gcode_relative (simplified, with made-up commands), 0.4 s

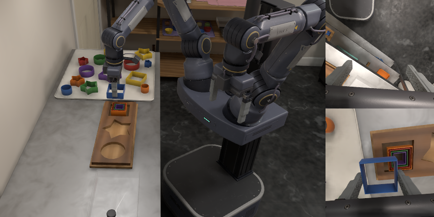R 480 -185 96, 0 -1 -100, 55 83 -1, 68. L 372 327 291, 0 0 -100, 0 100 0, 110. Base. Camera 953 841 833, -46 -66 -60, -84 54 4

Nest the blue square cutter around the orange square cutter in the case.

T1 G91 G1 X12.1 Y44.0 Z-10.9 A0.1 B0.0 C0.6 S62.1
T2 G91 G1 X-0.1 Y0.4 Z-0.1
